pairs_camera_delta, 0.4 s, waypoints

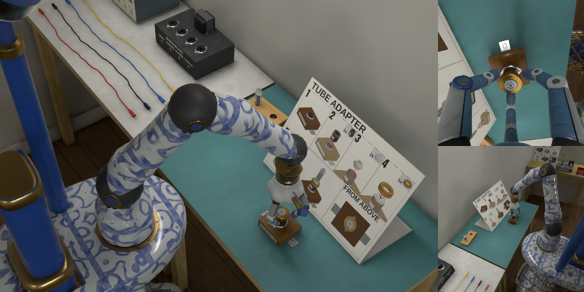R 165 175 1646, -1 67 75, -99 -11 8, 47, tips 0 -31 147, 28 16 147, -27 15 147. Base. Camera 1423, 0 -66 -75

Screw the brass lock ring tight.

position x=+0 y=+0 z=+0 rotation rx=-0.1 ry=-10.0 rz=-11.2 grip=-26 thumb thumb_x=+0 thumb_y=+13 thumb_z=-4 index index_x=-16 index_y=-9 index_z=-5 middle middle_x=+18 middle_y=-9 middle_z=-6 | base forward=+1 left=+0 turn_left=+0.0
